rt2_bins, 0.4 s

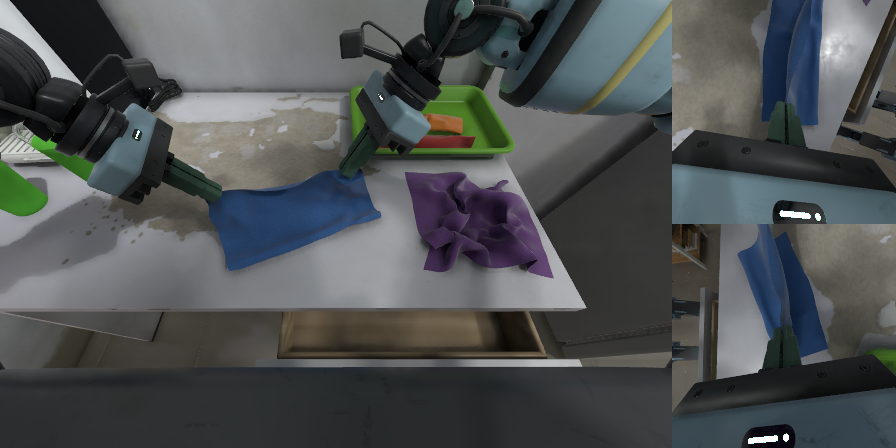R 511 -21 229, -16 52 -84, 97 22 -6, 2. L 470 187 220, 10 -53 -84, -97 -25 4, 2. Base. Head 0 57. Camera 234 0 496, 54 0 -84, 0 -100 0

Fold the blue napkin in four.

0 97 129 141 128 132 118 247 106 132 143 125 130 117 246 128 128 128 128 128
